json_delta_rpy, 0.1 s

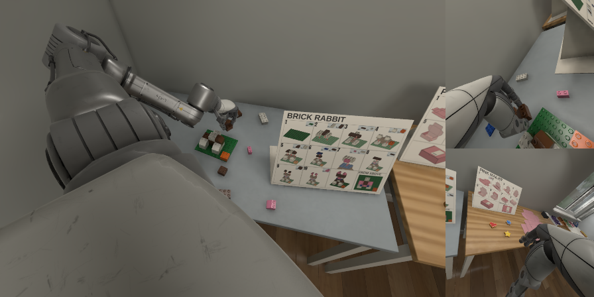R 588 -381 355, 0 0 -100, 100 -2 0, 104, tips 9 -10 133, 25 112 135, 7 113 135, -11 113 131. L 448 524 106, -1 0 -100, -99 -12 1, 14, tips 15 -30 134, 18 -71 135, 7 -49 68, -11 -47 60. Base. Head 55 55. Camera 95 60 767, 33 47 -82, 82 -57 0

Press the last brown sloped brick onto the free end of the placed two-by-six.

{"left": {"position": {"x": -14.9, "y": 8.3, "z": 1.8}, "rotation": {"roll": -0.2, "pitch": 0.0, "yaw": 4.1}, "grip": 0.00}}
